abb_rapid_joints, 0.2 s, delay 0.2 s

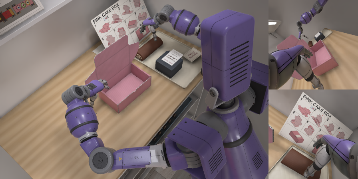R joints 102 38 -65 54 65 -62 12, 707 -312 146, 0 0 -100, 100 3 0, 90, tips 15 -6 125, 21 99 125, 4 100 125, -12 100 121. L joints 89 47 -52 78 107 -74 -64, 572 189 166, 16 -17 -97, -11 98 -19, 96, tips 15 12 123, 21 -106 124, 4 -106 125, -12 -107 121. Torso joints 449. Base. Camera -63 572 1178, 43 -42 -80, -72 -70 -2
T_ROB_R: MoveAbsJ [101.7,38.1,-65.2,53.9,64.8,-61.6,11.9], vmax, fine, tool0;
T_ROB_R: g_MoveTo 90.1;
T_ROB_R: Set_thumb [15.0,-5.5,124.6];
T_ROB_R: Set_index [21.0,99.4,125.2];
T_ROB_R: Set_middle [4.4,99.8,124.9];
T_ROB_R: Set_ring [-12.4,100.1,121.3];
T_ROB_L: MoveAbsJ [89.1,47.4,-51.7,78.0,107.4,-74.3,-63.9], vmax, fine, tool0;
T_ROB_L: g_MoveTo 96.0;
T_ROB_L: Set_thumb [14.9,12.3,122.9];
T_ROB_L: Set_index [21.0,-105.8,124.0];
T_ROB_L: Set_middle [3.9,-106.1,125.5];
T_ROB_L: Set_ring [-12.2,-106.9,121.3];
Set_torso [449.1];
Set_base [0.0,0.0,0.0];

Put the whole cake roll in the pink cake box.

T_ROB_R: MoveAbsJ [98.6,37.5,-64.9,51.9,64.4,-58.0,10.7], vmax, fine, tool0;
T_ROB_R: g_MoveTo 89.4;
T_ROB_R: Set_thumb [14.8,-5.9,123.8];
T_ROB_R: Set_index [21.0,98.4,125.2];
T_ROB_R: Set_middle [4.4,99.6,124.9];
T_ROB_R: Set_ring [-12.4,99.1,121.3];
T_ROB_L: MoveAbsJ [89.1,47.5,-51.7,78.0,107.4,-74.3,-63.9], vmax, fine, tool0;
T_ROB_L: g_MoveTo 95.9;
T_ROB_L: Set_thumb [14.9,12.5,123.3];
T_ROB_L: Set_index [21.0,-105.6,123.7];
T_ROB_L: Set_middle [3.7,-106.6,124.9];
T_ROB_L: Set_ring [-12.2,-107.1,121.2];
